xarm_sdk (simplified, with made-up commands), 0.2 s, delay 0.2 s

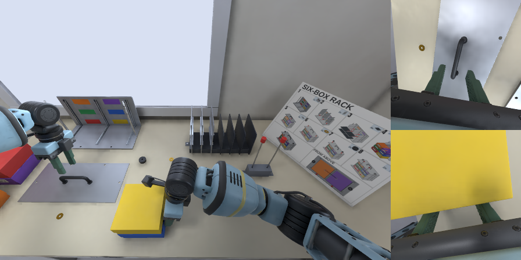R 339 85 44, -5 25 -97, 100 0 -5, 66. L 474 471 100, -26 1 -97, 97 -2 -26, 40. Base. Head 0 44. Camera 154 0 592, 72 0 -69, 0 -100 0
right.set_servo_cartesian([339.3, 84.5, 44.4, -177.0, -14.5, 89.3])
right.set_gripper_position(511)
left.set_servo_cartesian([474.2, 471.0, 99.8, -165.0, -0.3, 88.7])
left.set_gripper_position(312)
base.move(0.0, 0.0, 0.0)
head.move(-0.1, 44.0)

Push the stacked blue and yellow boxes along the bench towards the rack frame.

right.set_servo_cartesian([339.3, 78.5, 45.5, -177.0, -14.6, 89.3])
left.set_servo_cartesian([471.1, 471.5, 89.1, -165.0, -0.3, 88.7])
head.move(-0.2, 44.0)
